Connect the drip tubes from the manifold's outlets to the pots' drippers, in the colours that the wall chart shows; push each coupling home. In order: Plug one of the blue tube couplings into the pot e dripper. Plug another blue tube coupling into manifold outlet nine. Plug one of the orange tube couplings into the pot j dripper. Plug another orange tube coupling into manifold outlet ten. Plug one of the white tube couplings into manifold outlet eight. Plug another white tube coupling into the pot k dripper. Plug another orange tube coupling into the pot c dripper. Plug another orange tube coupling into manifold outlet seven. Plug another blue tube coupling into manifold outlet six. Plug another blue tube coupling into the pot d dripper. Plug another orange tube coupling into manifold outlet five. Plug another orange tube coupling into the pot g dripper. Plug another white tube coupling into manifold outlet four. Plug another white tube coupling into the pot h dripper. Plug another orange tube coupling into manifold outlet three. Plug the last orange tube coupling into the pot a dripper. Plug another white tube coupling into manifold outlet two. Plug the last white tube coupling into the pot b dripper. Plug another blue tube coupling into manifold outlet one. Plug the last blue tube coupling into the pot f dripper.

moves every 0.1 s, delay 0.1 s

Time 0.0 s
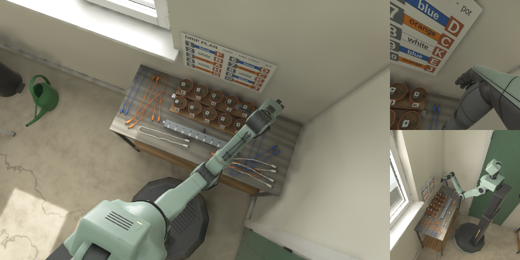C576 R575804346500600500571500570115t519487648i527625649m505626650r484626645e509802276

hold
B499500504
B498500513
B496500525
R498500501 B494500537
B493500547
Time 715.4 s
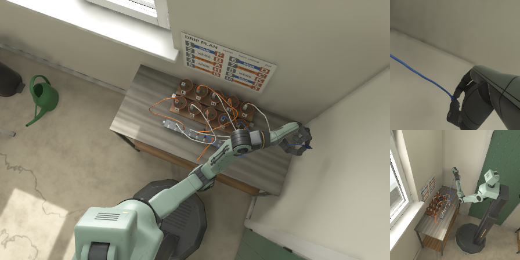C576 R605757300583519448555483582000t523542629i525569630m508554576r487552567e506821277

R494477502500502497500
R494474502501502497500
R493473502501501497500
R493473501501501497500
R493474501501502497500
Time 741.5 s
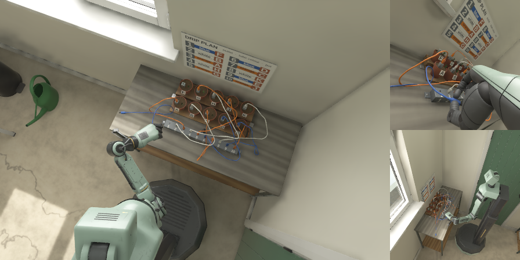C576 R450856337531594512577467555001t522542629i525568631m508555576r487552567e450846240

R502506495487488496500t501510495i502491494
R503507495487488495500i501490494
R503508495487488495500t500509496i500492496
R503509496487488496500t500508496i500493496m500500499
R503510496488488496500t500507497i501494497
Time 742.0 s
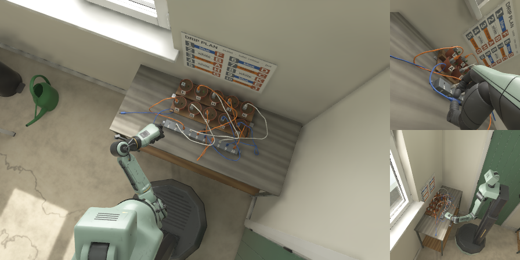C576 R452860333538592496559479578001t522542630i524568631m508555576r487552567e452846238

R504511496488488496500t500506497i501495497
R504511495488489496500t500507497i501494497
R504510496489490496500t501506497
R504509497490491497500i501495498
R503507498493493498500t501505497
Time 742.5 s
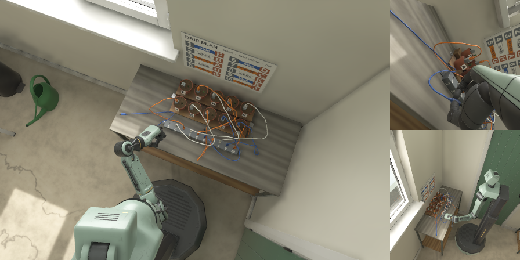C576 R454866331548587485539495592001t522542630i524568631m508555575r487552567e453846237

R502505499496496499500m500500501
R501502499498498500500
R500500500499499500500
R500500500
hold
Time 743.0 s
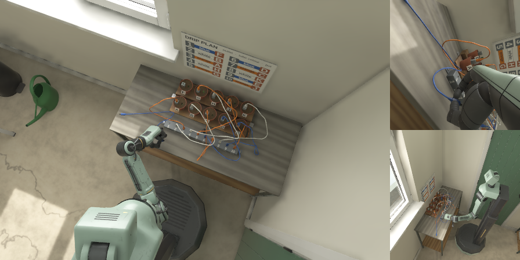C576 R455868330550585482533500594001t523541629i525568631m508555576r487552567e453846236

hold
R500504500
R500509500
R500514500
R501518501
R501517500
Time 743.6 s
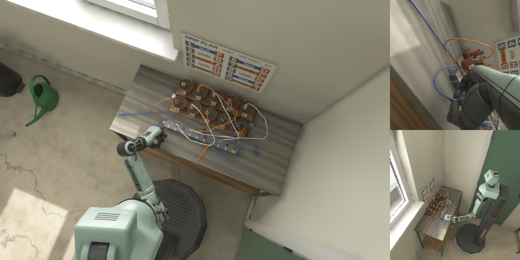C576 R455871330550585482533500594001t523541629i525568631m508555576r487552567e453846235

R500514500
R500510500500500500500
R500508500
R500506500
R500505500
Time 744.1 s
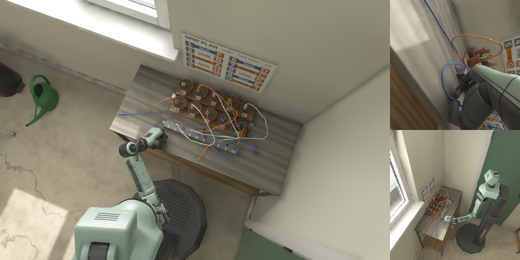C576 R455879330550585482534500594001t523541629i525568631m508555576r487552567e454846234

hold
Ri501495497
Rt501507497i501494496
Rt501508497i502493496
R500501500499500499500t501509496i502492495
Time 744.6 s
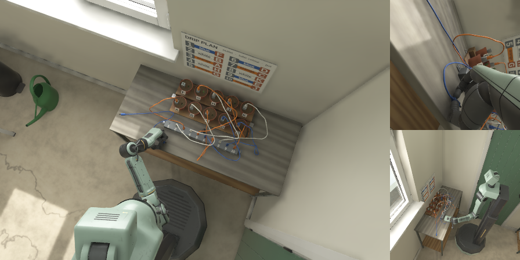C576 R455880330550585482534500594001t522541629i525568631m508555576r487552567e454846233

R499501501497500493500t501510496i502491495
R499501501495500487500t501510496i501490494
R499501500495500485500
R499501500495500486500
R499501500497500491500
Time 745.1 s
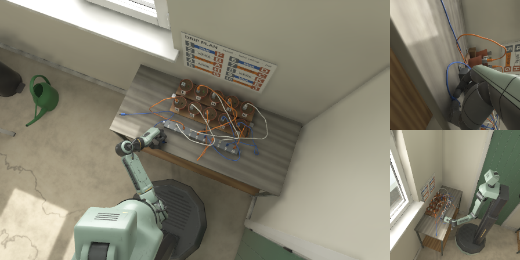C576 R455879330562575478534500594001t522542629i525568631m508555576r487552567e452846238

hold
Rt501508497i501493496m500500499
R501500500499500500500i502492496
Ri501493496
Rt501505498i501495498
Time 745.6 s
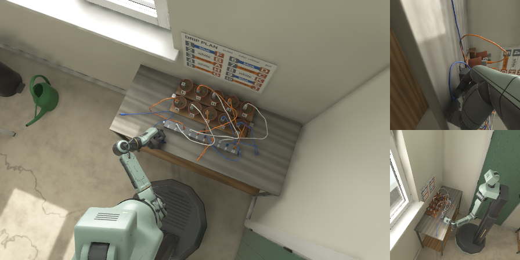C576 R455879330568569476534500594001t522541629i524568630m508555575r487552567e451846240

R500500500
Rm500500501
Ri501495497
hold
Rt501508496i501493496
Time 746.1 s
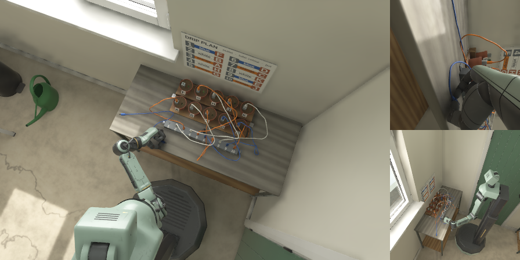C576 R456879330568569475534501594001t522541630i525568631m508555576r487552567e451846240

hold
R500498500t501509496
R500495500
R500489500
R500482501501501500500
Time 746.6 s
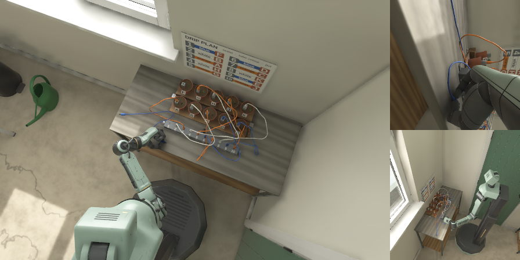C576 R456878330568569475534501594001t522541629i524568631m508555576r487552567e451846240

R499476502503502501500
R498471503506503502500
R497468504510505503500
R497469506513507503500i502492496
R496471507514508504500t502511495i502490495
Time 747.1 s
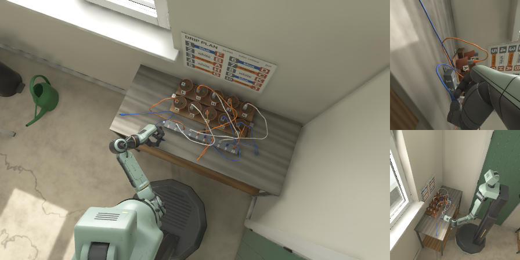C576 R455865331564574479538493592001t522541629i524568631m508555576r487552567e450846242

R496473507515508505500t502513494i502489494
R496475507515508505500t502512494m500500499
R496477507515508504500t502510495i502491495
R496479507516508504500t502509496i502492496
R496482506515508505500
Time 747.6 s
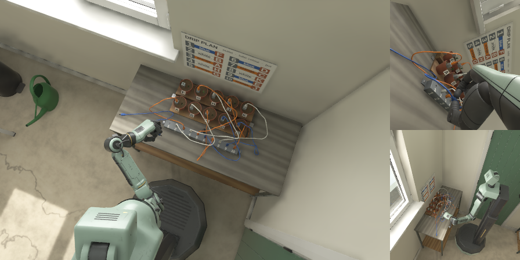C576 R452850336555583493553472580001t522541630i524568631m508555575r487552567e447845246

R496484506515508505500
R496485506515508505500
R496486506515508506500
R496488506515508506500
R496490506516509505500t502510495i501491495
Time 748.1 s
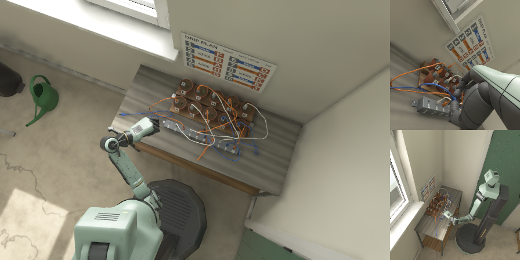C576 R449841340546588511568457560001t522542630i525568631m508555575r487552567e445845249

R496492506516509505500t502512494i501489494
R497493505515508506500t502513493i502488493
R497494505515508506500t502515492i502487492
R498495505515508506500t502514493
R498497504515508505500t502512494i502489494
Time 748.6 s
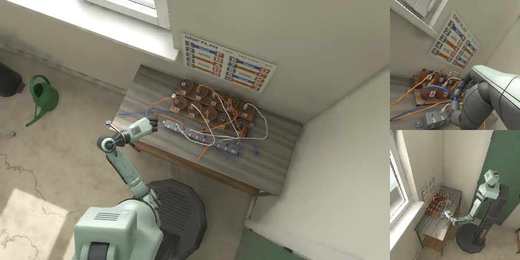C576 R447837344539587530581452533001t522542630i525568631m508555575r487552567e443844250

R499498504515508505500t502514493i502488493
R500500503515508506500t502515492i503487492
R500501503515508506500t502514493i503488493
R501503503515509505500t502515492i503487492
R502504503515509505500t502511494i501490494
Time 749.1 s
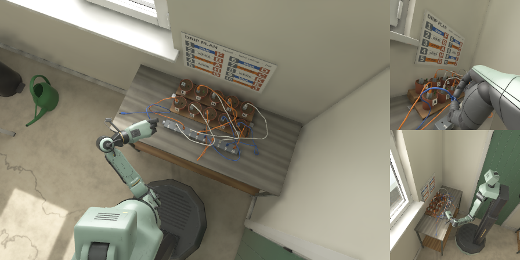C576 R446836347537578551590456503000t522542629i526568631m508555575r487552567e443844250

R502505503515509505500i500489493
R504508502515509505500t502513494i500488493
R505509502514509506500t503515493i502486492
R507511502514510506500t502517491i503485491
R508513503513511505500t502513493i502489493
